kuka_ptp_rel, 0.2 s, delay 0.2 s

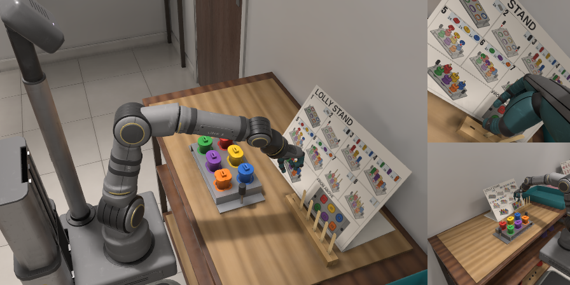R joints -46 13 -59 100 24 36 -14, 548 -31 163, 5 5 -100, 99 -13 5, 12, tips 13 22 105, 12 57 106, 6 37 62. Torso joints 424. Base. Camera 49 -765 1046, 25 70 -67, 94 -34 0

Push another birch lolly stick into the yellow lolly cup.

PTP_REL {A1 2.04, A2 1.13, A3 0.92, A4 -0.88, A5 1.26, A6 0.42, A7 -1.54}
GRIP(12.3)
